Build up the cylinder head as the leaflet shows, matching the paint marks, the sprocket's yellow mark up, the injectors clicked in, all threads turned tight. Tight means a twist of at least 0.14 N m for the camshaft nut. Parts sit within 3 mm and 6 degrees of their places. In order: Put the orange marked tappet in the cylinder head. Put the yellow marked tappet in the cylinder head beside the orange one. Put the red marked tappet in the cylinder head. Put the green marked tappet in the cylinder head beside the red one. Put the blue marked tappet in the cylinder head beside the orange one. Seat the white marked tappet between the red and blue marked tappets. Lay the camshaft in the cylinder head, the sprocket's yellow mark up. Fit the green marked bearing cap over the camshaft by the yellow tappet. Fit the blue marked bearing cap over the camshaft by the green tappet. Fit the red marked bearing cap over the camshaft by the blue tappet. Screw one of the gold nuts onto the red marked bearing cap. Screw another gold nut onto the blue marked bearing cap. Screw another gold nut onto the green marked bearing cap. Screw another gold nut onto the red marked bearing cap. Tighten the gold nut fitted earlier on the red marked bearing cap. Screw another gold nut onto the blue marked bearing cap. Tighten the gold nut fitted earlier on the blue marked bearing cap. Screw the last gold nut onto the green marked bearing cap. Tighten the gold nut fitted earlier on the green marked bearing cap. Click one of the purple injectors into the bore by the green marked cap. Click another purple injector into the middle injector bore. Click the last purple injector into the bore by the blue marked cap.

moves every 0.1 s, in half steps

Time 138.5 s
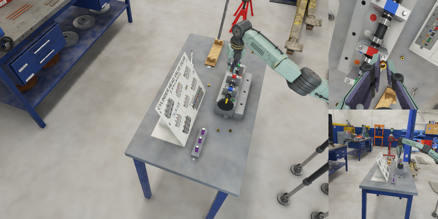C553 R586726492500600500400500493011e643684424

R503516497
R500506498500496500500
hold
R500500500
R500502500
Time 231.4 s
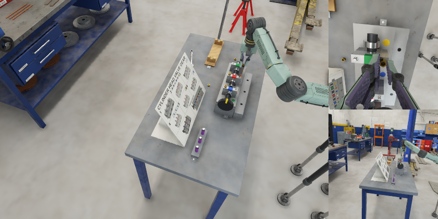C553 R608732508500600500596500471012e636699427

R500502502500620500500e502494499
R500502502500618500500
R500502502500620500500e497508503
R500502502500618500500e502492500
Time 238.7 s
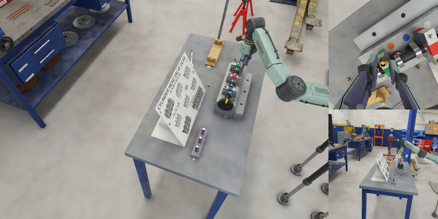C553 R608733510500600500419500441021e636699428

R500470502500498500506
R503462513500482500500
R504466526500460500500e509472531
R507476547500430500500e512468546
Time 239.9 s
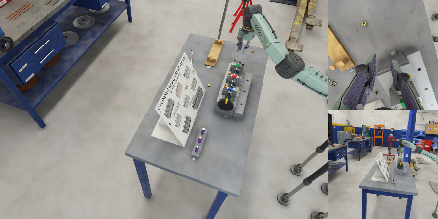C553 R613734541500600500567500426027e642692458

R511556568501390502500e510520560
R511556568500392502500e516520561
R512558571500390500500e522524565
R511562568502394500500e520532564
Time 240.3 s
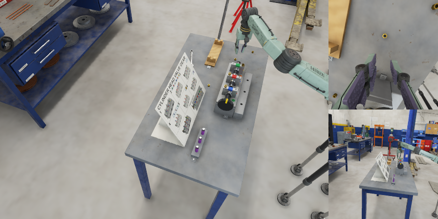C553 R615748558500600499600500508027e645697472

R510564562502400500500e520534556
R507558547501424502500e515530543
R505550532500450502500e512526529
R501528515502478500500e503510513
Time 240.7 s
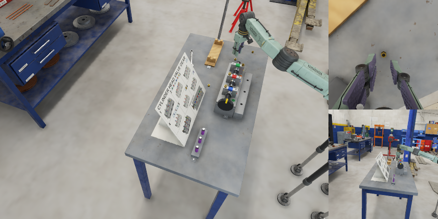C553 R617760567500600499584500554027e649704482

Re498502500
hold
R500498498500500500500
R500502500
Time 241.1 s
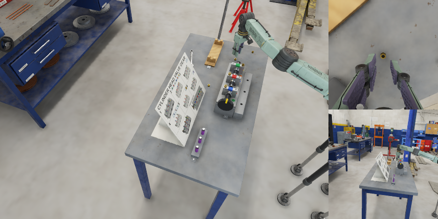C553 R617760567500600500584500555027e649704482

R500516500
R500530500
R500540498500498500500
R500540498
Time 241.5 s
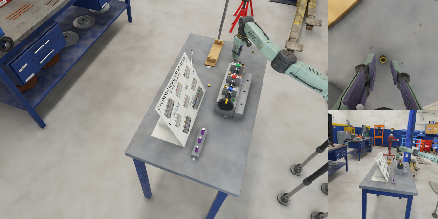C553 R617767566500600500583500555027e648707482

R500536500
R500530500500500500479
R500518500
R498508500
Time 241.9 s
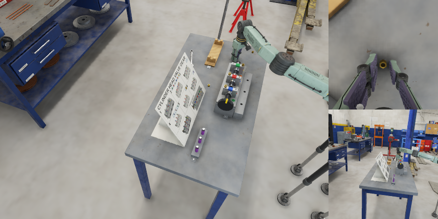C553 R617772566500600500583500555020e646710481

hold
R500500500
hold
hold
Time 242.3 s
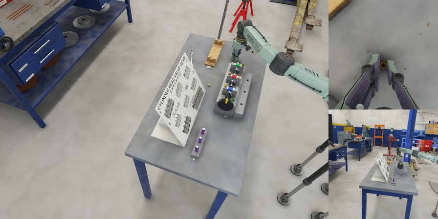C553 R617772566500600500583500555012e646710481

hold
hold
R500472500
R500442498500498500500e509470498
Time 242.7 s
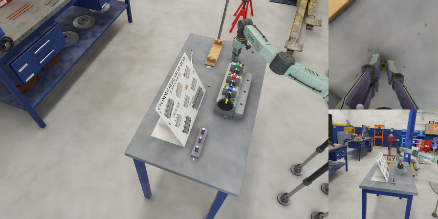C553 R617768566500600500583500555012e647709481

R498424483500486500500e505454487
R492424465500470500500
R486422445500450500500
R486418431498438500500
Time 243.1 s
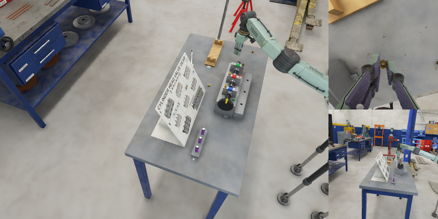C553 R615754560500600500570500572012e646699475

R483418424498432500500
R484424422500430498500
R481430424500430498500e491466432
R482434422499430498500e490480438
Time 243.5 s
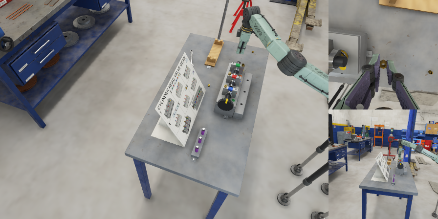C553 R612737543500600501526500597012e644689460

R482442422498428500500e490484436
R483454424498430500500e490490438
R483464424500430500500e494488437
R482474422500430498500e500484432
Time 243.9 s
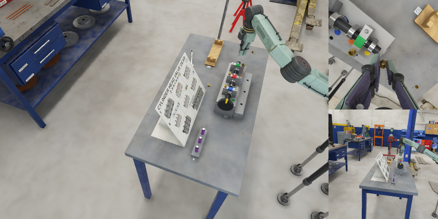C553 R608726525500600500467500594012e642686445

R482482422500428498500e495498433
R483490424498428500500e495504435
R483500424498430500500e503496435
R483500424500432500500e503500435
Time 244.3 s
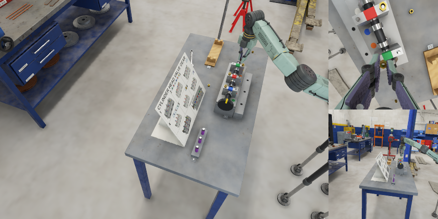C553 R604724508500600500425500566012e642685431

R482500422500430500500e501510434
R481502424500430498500e505504437
R484508428499432498500e514494442
R485510433498438500500
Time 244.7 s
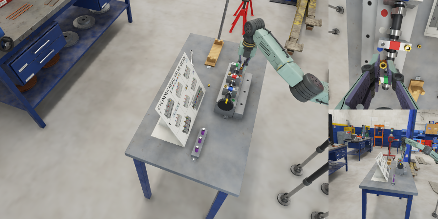C553 R601725492500600500402500521012e643686417

R490518448500454500500
R493524468500470500500
R497518485500486500500
hold
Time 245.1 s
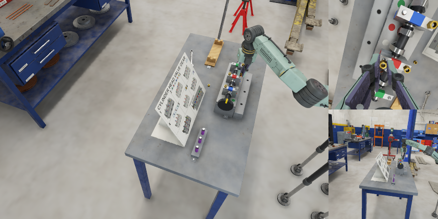C553 R600729486500600500400500502012e645686410

R500500500500500500500
hold
hold
R498504501
R498510501
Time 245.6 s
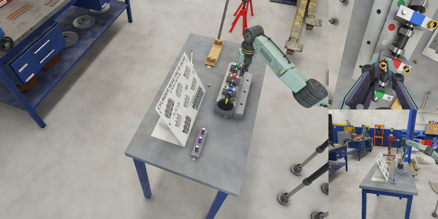C553 R599729486500600500400500502012e645686410

R500516502
R500516500
R500510500
hold
hold
